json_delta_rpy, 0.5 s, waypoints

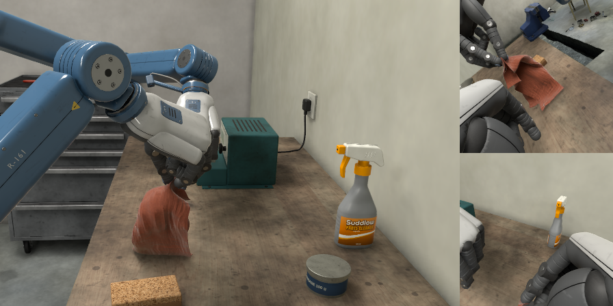R 687 -75 180, -9 46 -88, 98 19 0, 0, tips 21 56 177, 34 72 178, 9 75 178, -15 61 79, -31 59 72. L 689 135 98, 0 0 -100, -2 100 0, 25, tips 21 -34 177, 22 -99 178, 9 -62 106, -14 -57 94, -30 -55 85. Camera 762 -856 469, 3 95 -30, 100 -2 4

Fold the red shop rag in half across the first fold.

{"right": {"position": {"x": 27.5, "y": 19.6, "z": 72.0}, "rotation": {"roll": -7.8, "pitch": -1.5, "yaw": 20.0}, "thumb": {"thumb_x": 2.0, "thumb_y": 18.6, "thumb_z": -6.2}, "index": {"index_x": -2.0, "index_y": -8.1, "index_z": -2.5}, "middle": {"middle_x": -0.8, "middle_y": -8.7, "middle_z": -4.2}, "ring": {"ring_x": 0.5, "ring_y": -0.4, "ring_z": 0.3}, "little": {"little_x": 0.6, "little_y": -0.1, "little_z": 0.0}}, "left": {"position": {"x": -17.4, "y": 36.2, "z": 8.5}, "rotation": {"roll": -0.2, "pitch": -0.7, "yaw": 8.5}, "thumb": {"thumb_x": 0.2, "thumb_y": -0.5, "thumb_z": 0.1}, "index": {"index_x": -0.2, "index_y": 0.4, "index_z": 0.0}, "middle": {"middle_x": -0.1, "middle_y": 0.2, "middle_z": -0.1}, "ring": {"ring_x": -0.2, "ring_y": 0.2, "ring_z": 0.6}, "little": {"little_x": 0.8, "little_y": 0.0, "little_z": -0.5}}}
